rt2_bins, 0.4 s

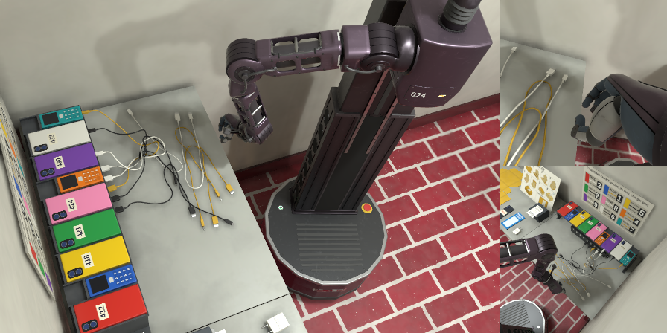R -10 -490 64, 4 -42 -91, -100 -8 0, 7, tips 14 25 91, 15 53 92, 5 37 62, -8 34 56, -18 33 50. Base. Camera 957 -623 1450, -52 13 -84, 5 99 12

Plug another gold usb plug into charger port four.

0 138 128 132 129 128 166 206 127 123 128 127 133 128 128 128 128 128 128 128 128 128 128 128 128 128
